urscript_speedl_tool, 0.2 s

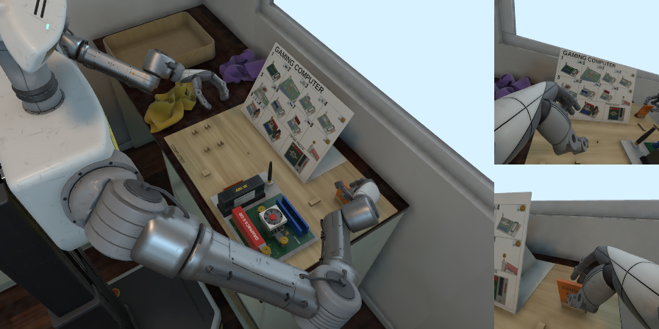R 320 1030 685, -27 82 51, 84 -5 54, 27, tips 15 29 134, 25 72 135, 7 73 135, -11 43 71. L -103 948 1003, 51 64 -57, -74 0 -67, 54, tips 13 -16 134, 25 -86 135, 7 -86 135, -11 -87 132. Base. Camera 1133, 0 79 61, 100 0 0

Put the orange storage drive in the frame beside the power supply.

speedl(in_tool([-0.004, 0.001, 0.018, -0.02, 0.03, 0.02]), a=5) # right
rq_move(188) # right
set_thumb([0.000, 0.000, 0.000]) # right
set_index([0.000, 0.000, 0.000]) # right
set_middle([0.000, 0.000, 0.000]) # right
set_ring([0.000, 0.000, 0.000]) # right
speedl(in_tool([0.000, 0.000, 0.000, 0.00, 0.00, 0.00]), a=5) # left
rq_move(122) # left
set_thumb([0.000, 0.000, 0.000]) # left
set_index([0.000, 0.000, 0.000]) # left
set_middle([0.000, 0.000, 0.000]) # left
set_ring([0.000, 0.000, 0.000]) # left
set_base([0.000, 0.000, 0.00])
